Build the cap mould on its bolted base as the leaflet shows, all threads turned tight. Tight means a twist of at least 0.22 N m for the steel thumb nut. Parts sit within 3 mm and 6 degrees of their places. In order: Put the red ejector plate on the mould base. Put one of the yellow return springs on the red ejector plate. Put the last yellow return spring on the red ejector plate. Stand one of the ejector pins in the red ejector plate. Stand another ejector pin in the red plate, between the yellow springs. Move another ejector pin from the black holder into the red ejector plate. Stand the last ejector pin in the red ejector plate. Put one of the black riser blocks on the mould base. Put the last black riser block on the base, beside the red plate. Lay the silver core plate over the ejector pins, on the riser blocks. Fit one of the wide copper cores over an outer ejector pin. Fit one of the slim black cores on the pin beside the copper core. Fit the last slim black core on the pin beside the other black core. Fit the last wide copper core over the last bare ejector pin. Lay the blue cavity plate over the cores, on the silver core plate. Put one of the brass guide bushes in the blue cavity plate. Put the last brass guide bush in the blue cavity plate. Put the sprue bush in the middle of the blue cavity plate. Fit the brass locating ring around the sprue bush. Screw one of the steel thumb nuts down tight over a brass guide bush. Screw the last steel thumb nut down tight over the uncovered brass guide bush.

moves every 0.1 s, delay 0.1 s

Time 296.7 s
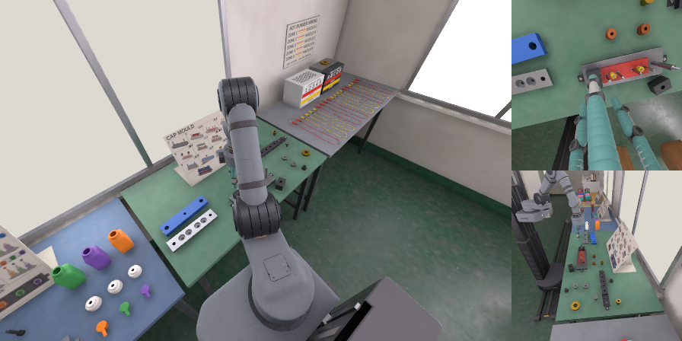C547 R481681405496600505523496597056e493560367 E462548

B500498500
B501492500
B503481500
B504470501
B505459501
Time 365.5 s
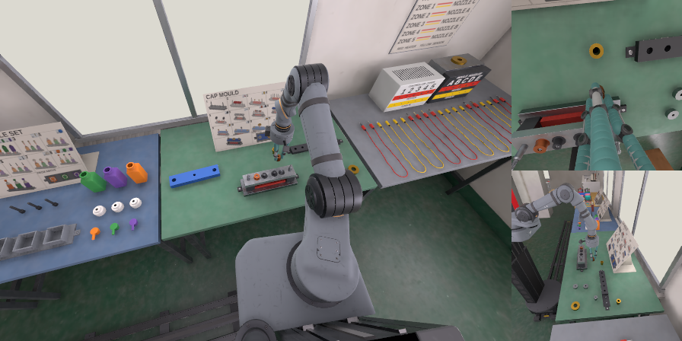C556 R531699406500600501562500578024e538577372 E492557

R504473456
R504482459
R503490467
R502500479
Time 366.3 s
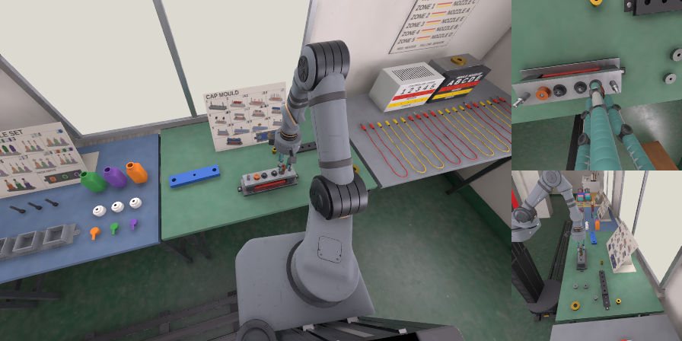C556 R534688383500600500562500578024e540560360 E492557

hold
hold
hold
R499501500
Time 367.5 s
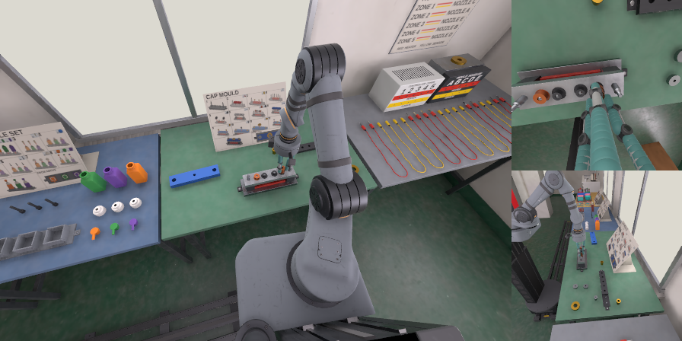C556 R533691383500600500562500578024e539563362 E492557

R500505500
R500505500
R500505500
R500505500
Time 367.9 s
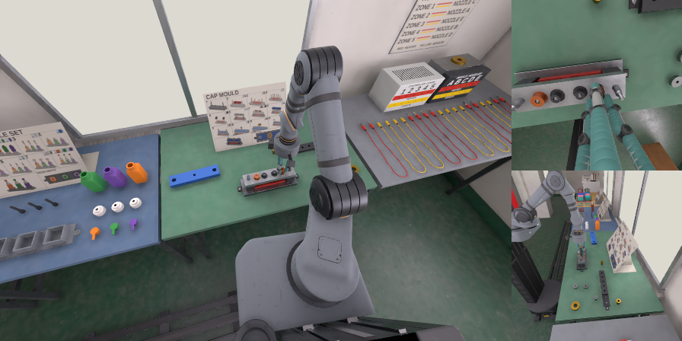C556 R533694383500600500562500578024e539565363 E492557

R500505500
R500504500
R500503500
R500502500
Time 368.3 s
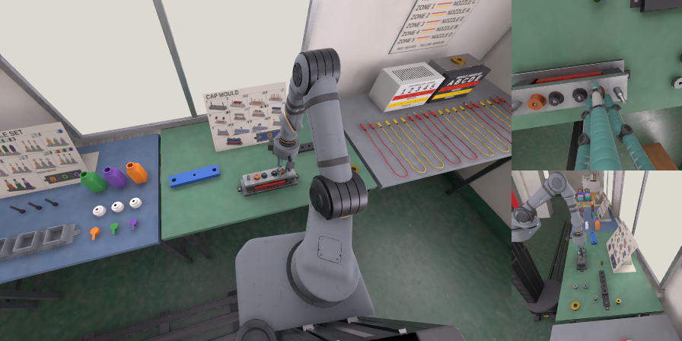C556 R533696383500600500562500578024e538567364 E492557

hold
hold
R500501500501500500522
hold
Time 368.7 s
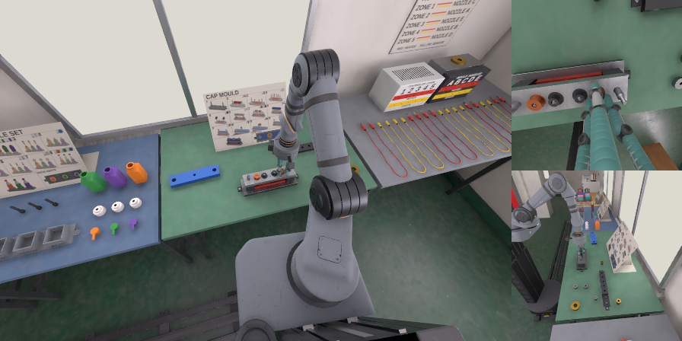C556 R533697383500600500562500578024e538567365 E492557

hold
hold
hold
hold
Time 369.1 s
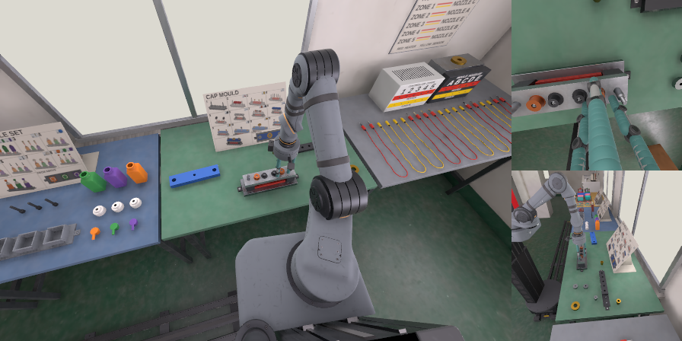C556 R533697383500600501562499578046e538567365 E492557

R500497500
R500494500
R500487500
R498479500
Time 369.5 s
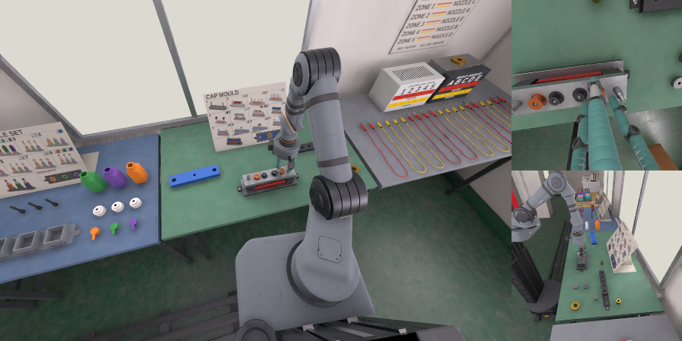C556 R533695383500600501562499578046e538566364 E492557

R490473500
R478470500
R465476500
R455490501
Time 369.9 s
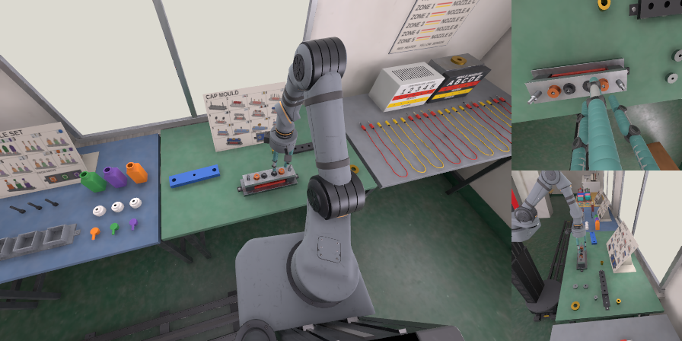C556 R527683383500600501562499578046e537558357 E492557

R449501502499501500500
R448505501
R449505501
R449505501500501500500
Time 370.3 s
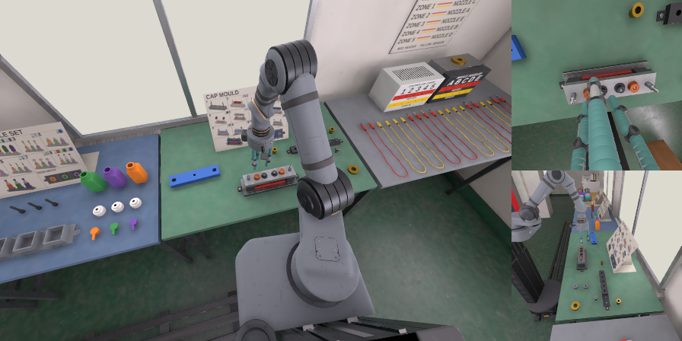C556 R505683383500600500563500578046e522559355 E492557

R449505501
R449505501
R449505501501501501500
R449505501
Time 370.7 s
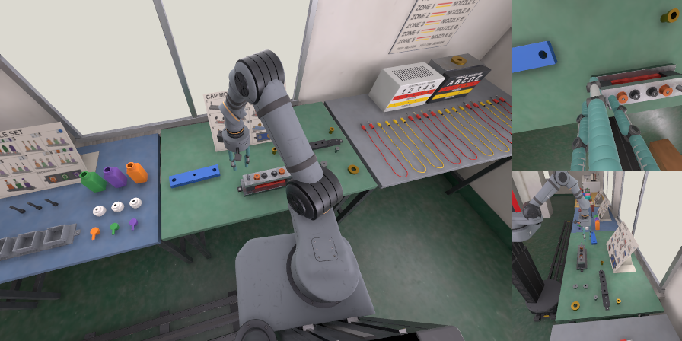C556 R482685383501600500564500577046e506564355 E492557

R449505501
R449506501
R449506501500501500500
R450505501
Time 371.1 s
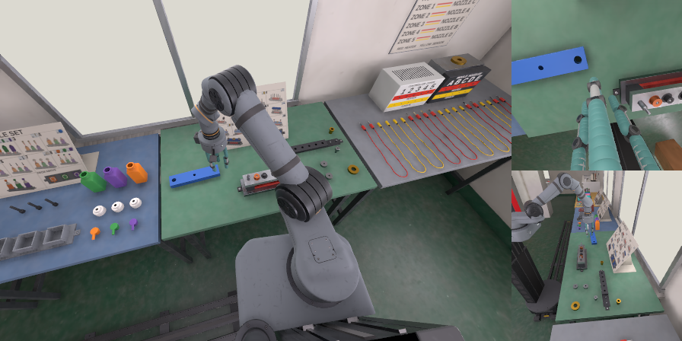C556 R460687383501600500565500576046e491571353 E492557

R450506501501501501500
R450508501
R454515501
R461525501
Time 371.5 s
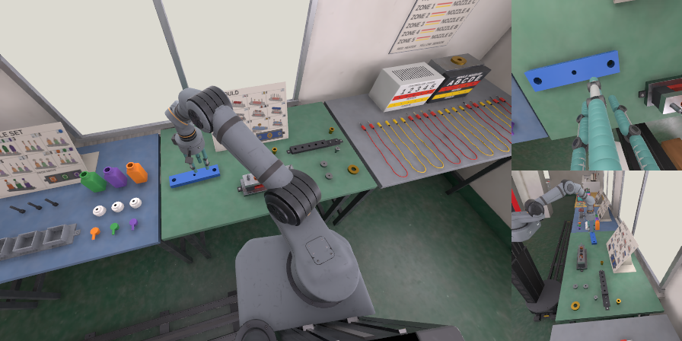C556 R438691383501600499566500575046e476583351 E492557

R474529502
R486527502501501501500
R494521502
R498515501
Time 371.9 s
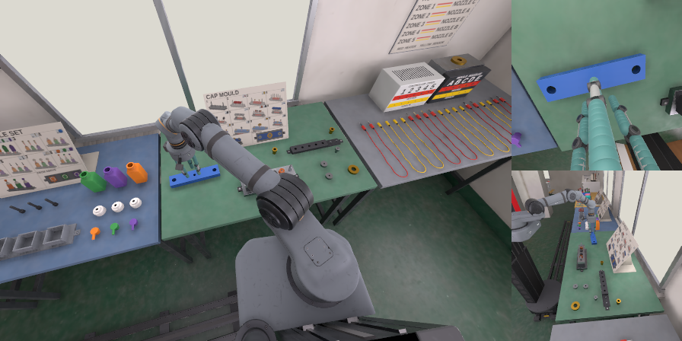C556 R428702382501600499567500575046e467599349 E492557

R499509501
R500504501
hold
hold
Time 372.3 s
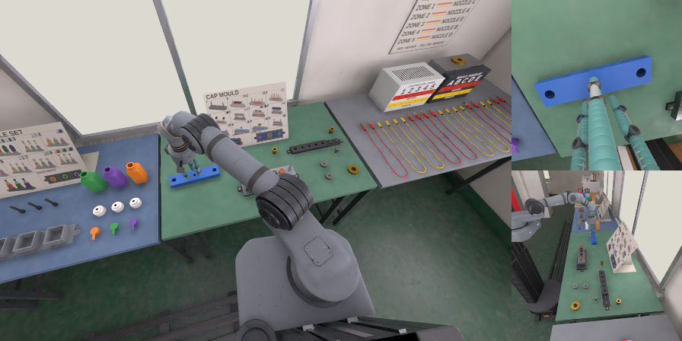C556 R428706383500600500567500575046e467603349 E492557

hold
R500501500500500500540
R500502500500500500540
R500502500500500500540
R499502501500500500540
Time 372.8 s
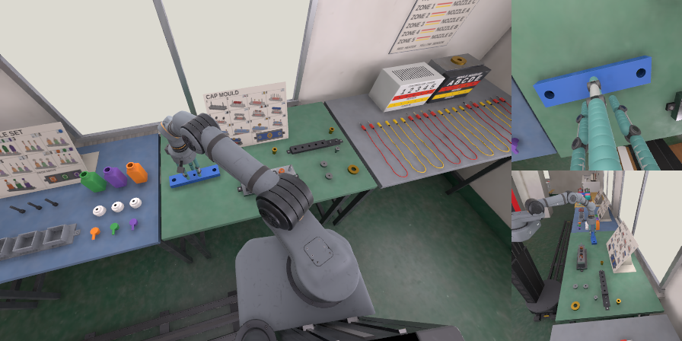C556 R428706383500600500567500575050e467603349 E492557

R499503501500500500540
R500503500500500500536
R501503500
R501502500
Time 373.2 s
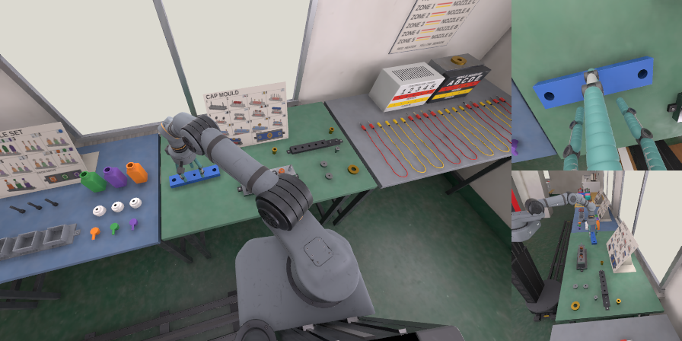C556 R428707383500600500567500575083e467604349 E492557

R500502500
R500503500
R500505500
R500508501
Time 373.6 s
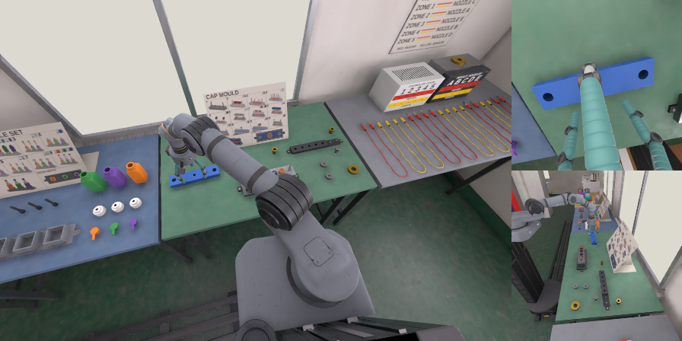C556 R428708383500600500567500575102e467605349 E492557

R499512501
R500516500
R500514500
R500510500
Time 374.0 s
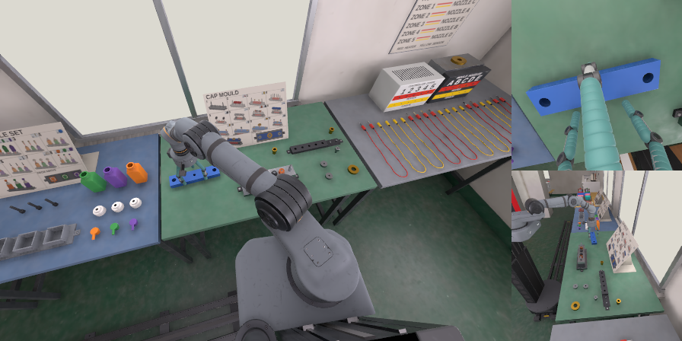C556 R428713383500600500567500575102e466610349 E492557

hold
R499501500
hold
hold
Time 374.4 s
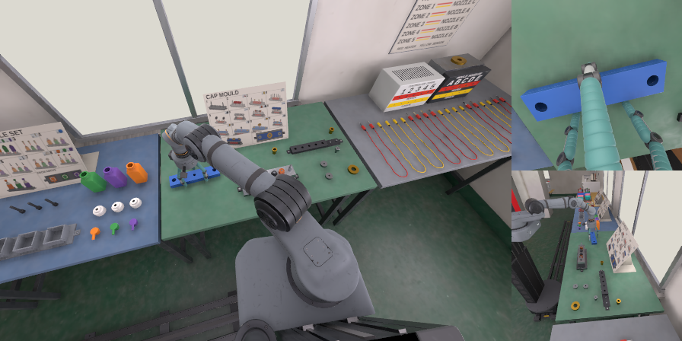C556 R428716383500600500567500575102e466613349 E492557

R500500500500500500468
hold
hold
hold
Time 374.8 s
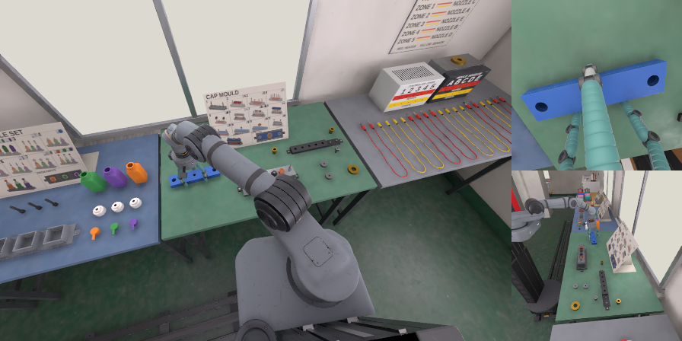C556 R428716383500600500567500575092e466613349 E492557

hold
hold
hold
hold
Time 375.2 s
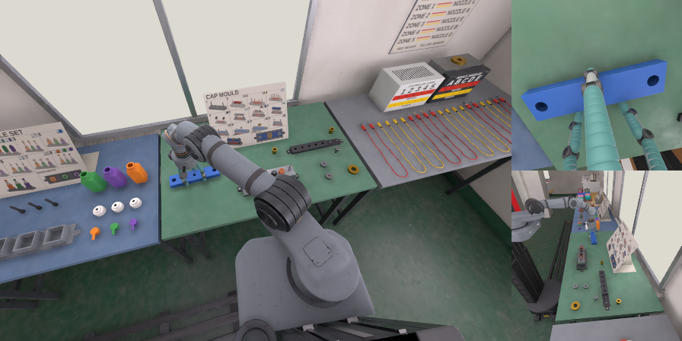C556 R428716383500600500566500575082e466613349 E492557

hold
hold
R500499500
R500495500
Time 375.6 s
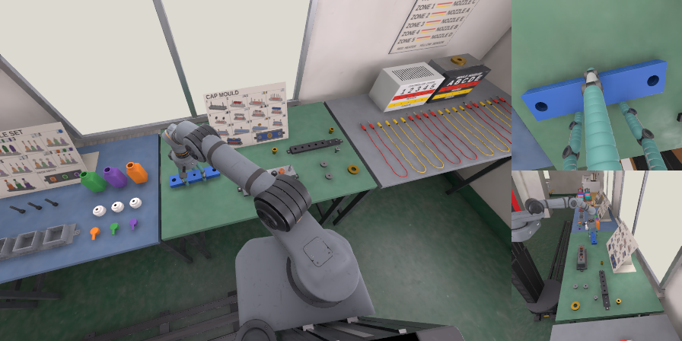C556 R428716383500600500566500575081e466612349 E492557

R500489500
R500477501
R500465500
R503453500
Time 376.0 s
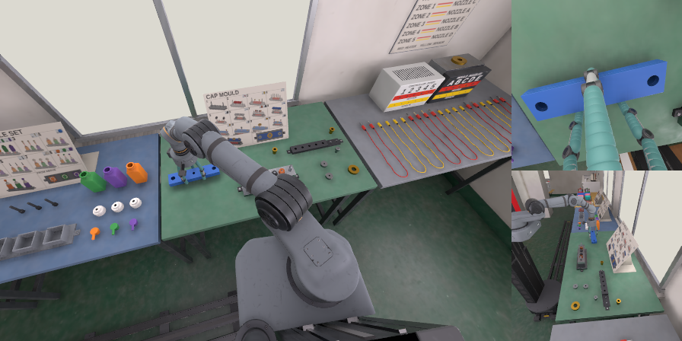C556 R428710383500600500567500575081e467608349 E492557

R507449499
R518453498
R531460497
R542472496
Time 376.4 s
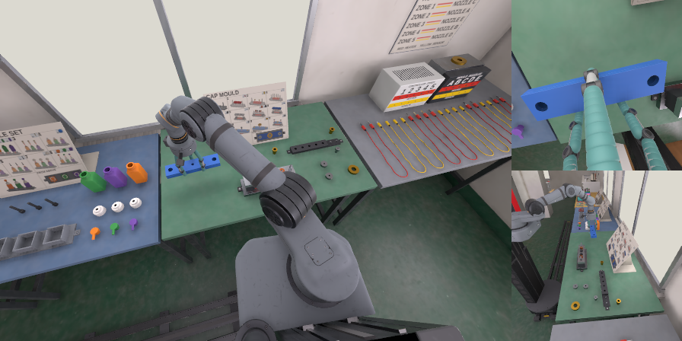C556 R433691382500600501566500575081e471589349 E492557

R548482496499501500500
R551489495499502499500
R551492495
R550493494
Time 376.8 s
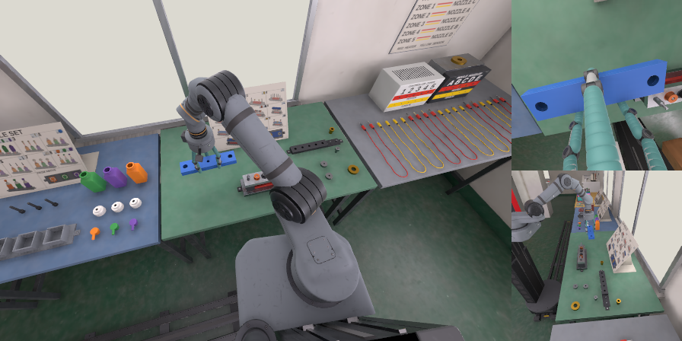C556 R454684381499600500567500574081e484573350 E492557

R550493495500501499500
R551493495
R551493494499501500500
R551493495499501500500
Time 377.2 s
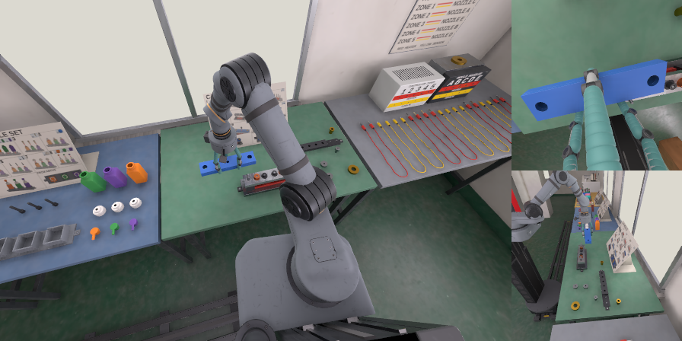C556 R476682379500600501568500573081e498563350 E492557

R551494495
R550494494500501499500
R549493494500502499500
R549493495
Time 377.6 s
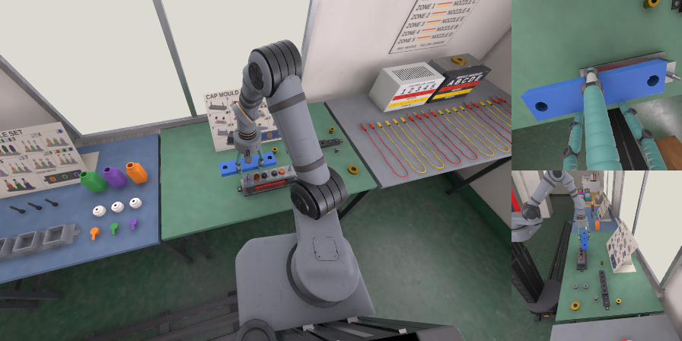C556 R498681377499600501569500572081e514557351 E492557

R547494496
R539497496
R529501496
R516505498
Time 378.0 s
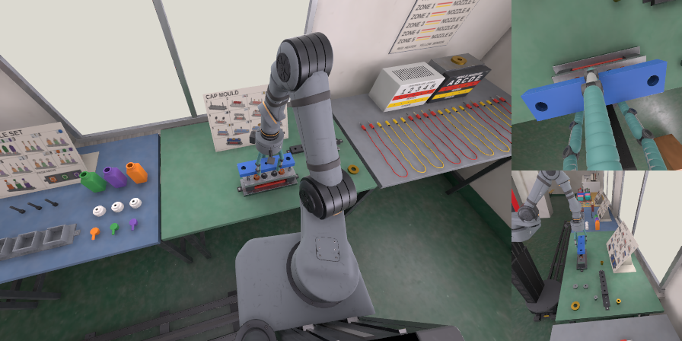C556 R517680376499600500570500572081e527554351 E492557

R507506499
R502503500
hold
hold
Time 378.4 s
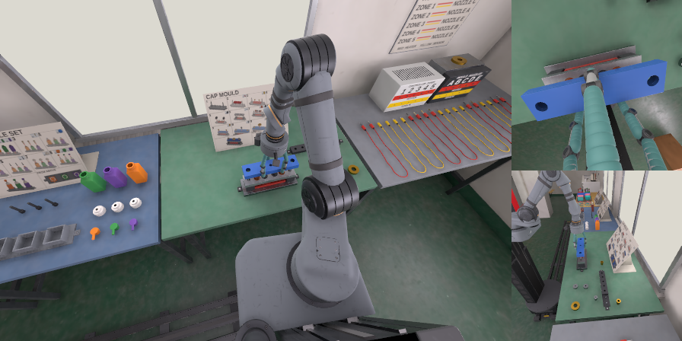C556 R520683376500600500570500572081e530555353 E492557

hold
R499498500
R499500500
R499502499
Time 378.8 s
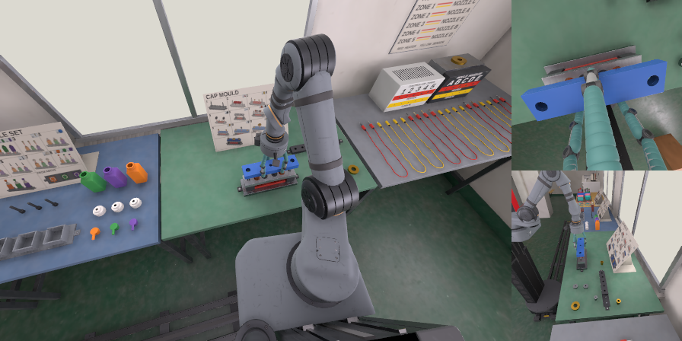C556 R520683376500600500570500572081e530555353 E492557

R500502499
R500503499
R500503499
R500503500
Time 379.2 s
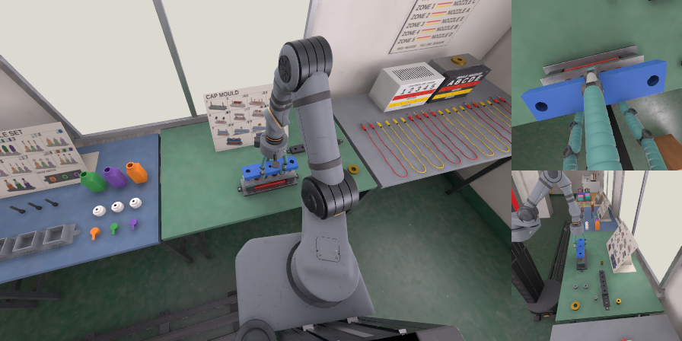C556 R520685376500600500570500572081e529557355 E492557

R500502500
R500503500
R500503500
R500503500501500500500
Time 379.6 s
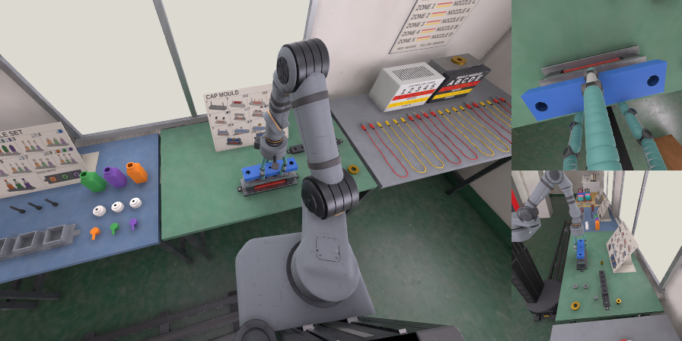C556 R520688376500600500570500572081e528558356 E492557

R500503499
R500503499e502506500
R500502499e502506500
R501502500
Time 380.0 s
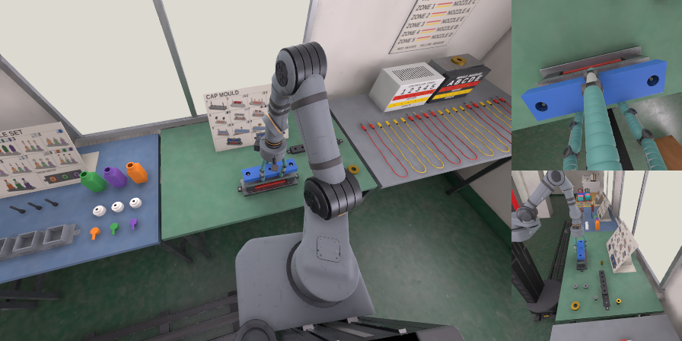C556 R520690376501600500570499572081e528561357 E492557

R501503500
R500503499
R500503500
R500503500501500500500
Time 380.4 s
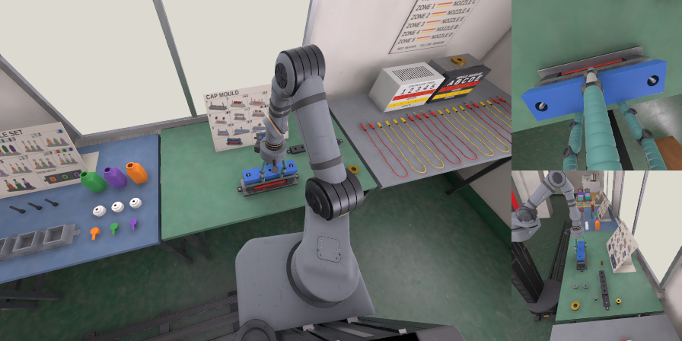C556 R520693376500600500570500572081e528562359 E492557

R500503500
R500502499
R500502500
R500503500
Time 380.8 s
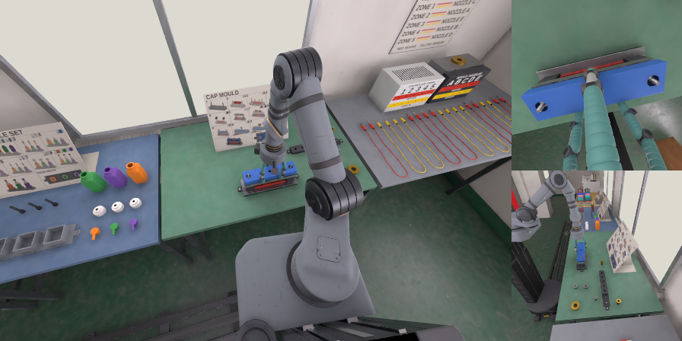C556 R520695376500600501570499572081e527564360 E492557

R500502500
R500500500
R500499499
hold
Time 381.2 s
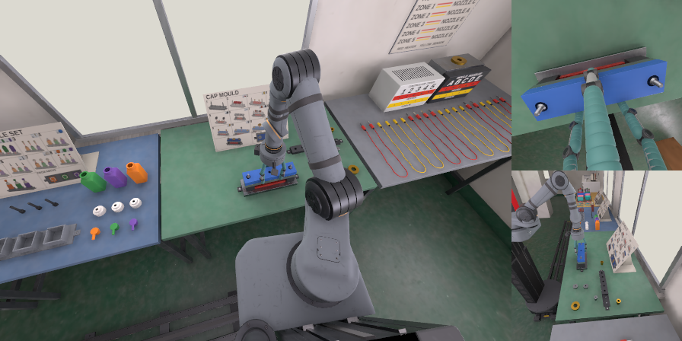C556 R520697376500600501570499572081e527566361 E492557

hold
hold
R500500500500500500515
hold
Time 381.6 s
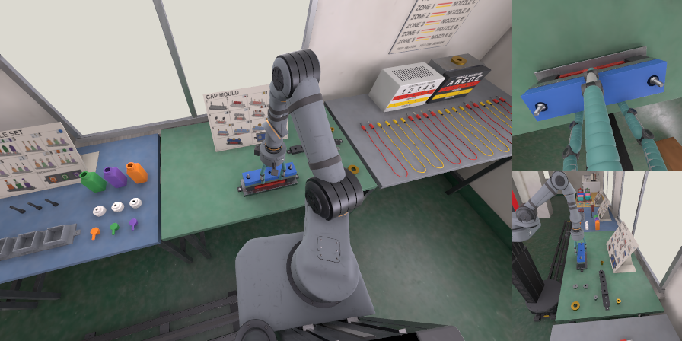C556 R520697376500600501570499572081e526566361 E492557

hold
hold
hold
hold
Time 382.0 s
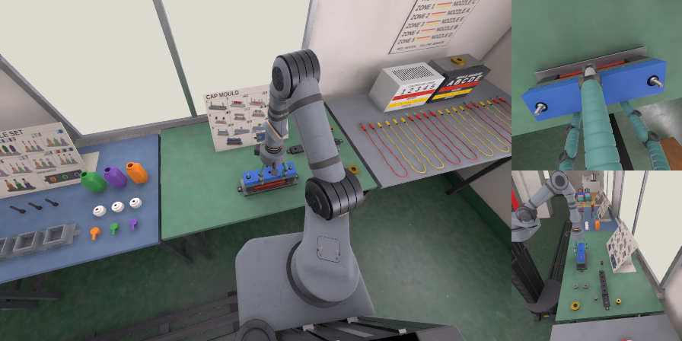C556 R520697376500600501570499572096e526566361 E492557

R500498500
R500494500
R500488500
R500481501
R502479511
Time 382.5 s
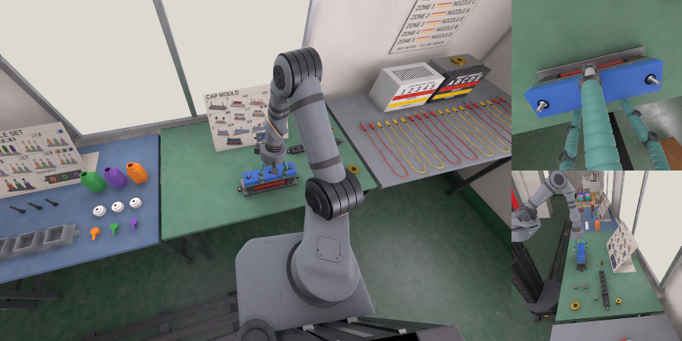C556 R520694376500600501570499571096e527564360 E492557

R505484526
R507494540
R508502547
R508507549
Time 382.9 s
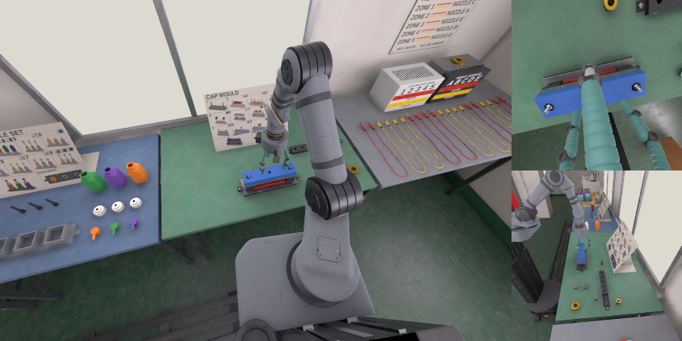C556 R522687386500600501570499572096e531561360 E492557

R508507549
R508507549
R508508550501500500500
R508512546
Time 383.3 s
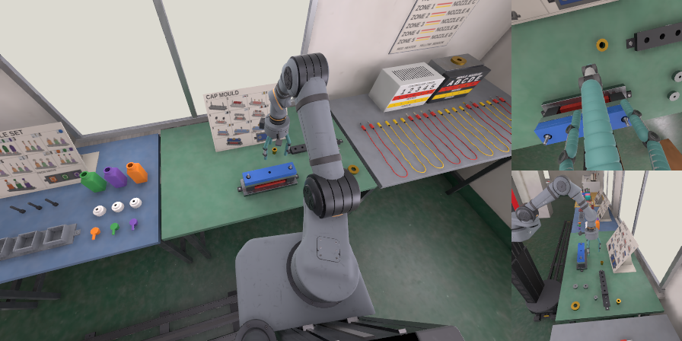C556 R525690408500600500570500571096e534573369 E492557

R507519540501500500500
R504523529
R502522517
R500518508
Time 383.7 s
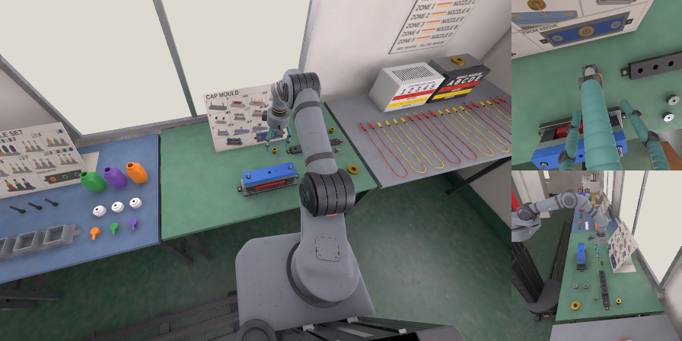C556 R528697424500600498570501572096e536590378 E492557

R500514504
R500509501
R500504501
hold
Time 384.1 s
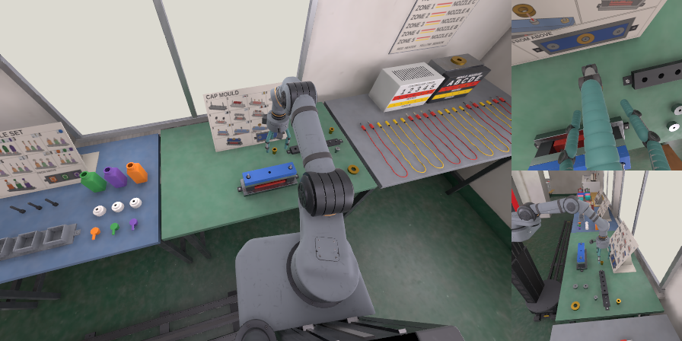C556 R528704426500600500570500572096e535596379 E492557

hold
hold
R500504500500500500460
R500509500500500500460
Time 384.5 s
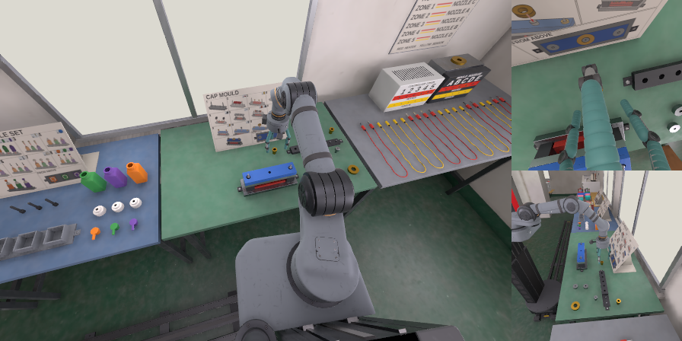C556 R528704427500600500570500572096e535596379 E492557

R500512501500500500460
R500513501500500500460
R500511500500500500460
R500508500500500500465
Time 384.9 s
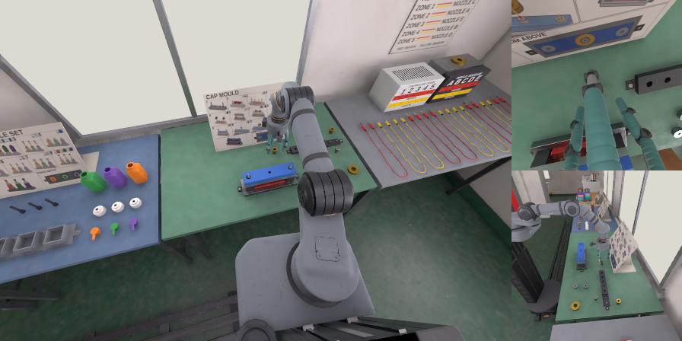C556 R528709427500600500570500572072e535600380 E492557

R500504500
hold
hold
hold
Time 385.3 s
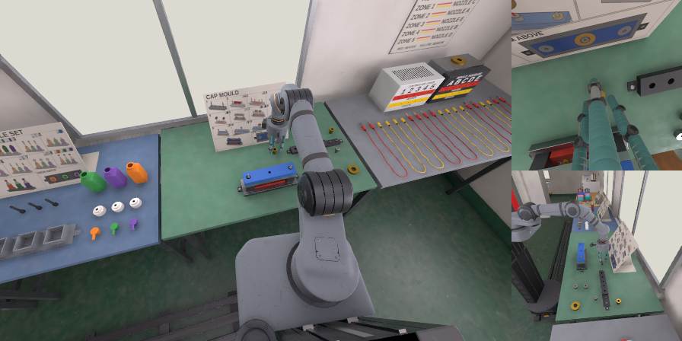C556 R528711427500600500570500572042e535602380 E492557

R500500500500500500480
hold
hold
hold
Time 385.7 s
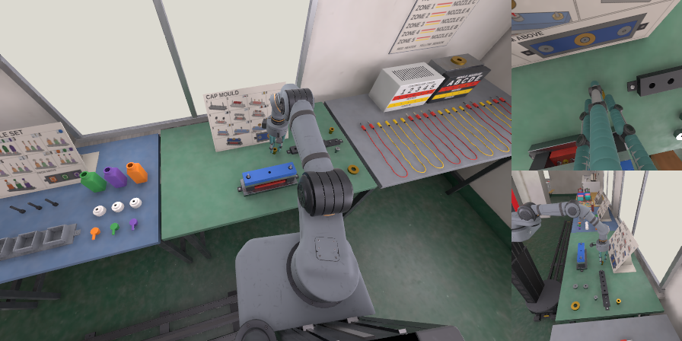C556 R528711427500600500570500572027e535602380 E492557

hold
hold
R500500500500500500494
hold
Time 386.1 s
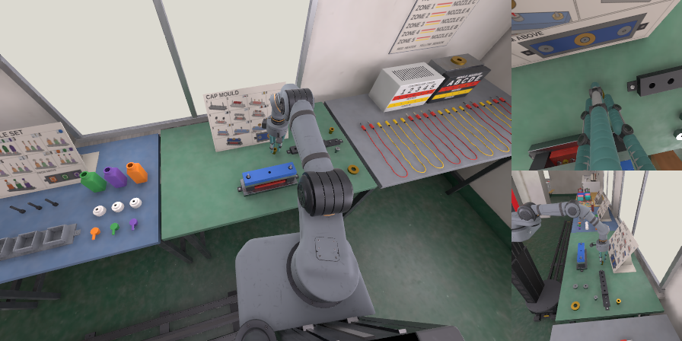C556 R528711427500600500570500572026e535602380 E492557

R500498500
R500494500
R500489499
R497479495
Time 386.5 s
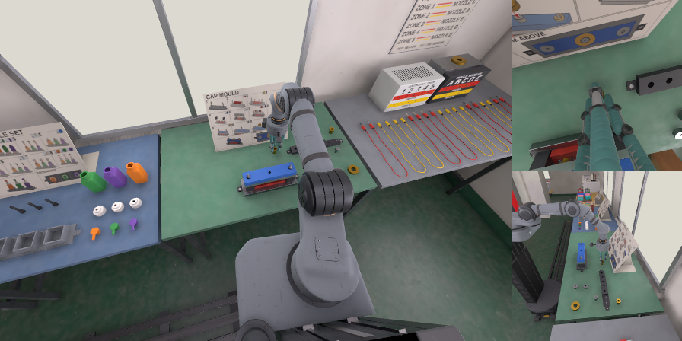C556 R528709427500600500570500572025e535601380 E492557

R493470489
R486468477500500500500
R479472466
R475476460
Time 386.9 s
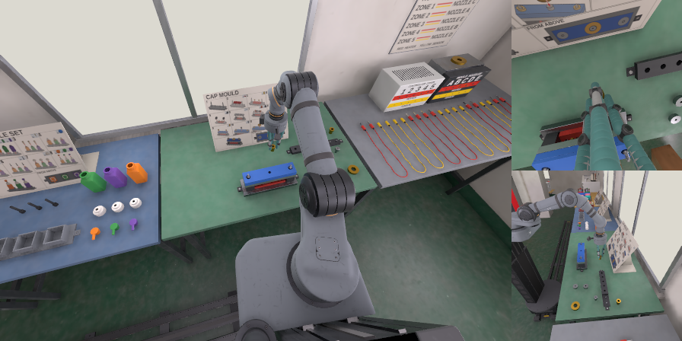C556 R523697420500600501570499571025e534587376 E492557

R474478458
R474480457
R474480457
R474480458
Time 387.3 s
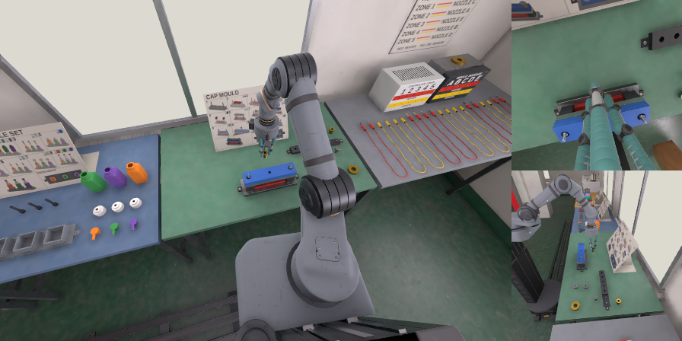C556 R513688401500600502570499571025e527570366 E492557

R474480458
R473480458
R474481460
R478485466
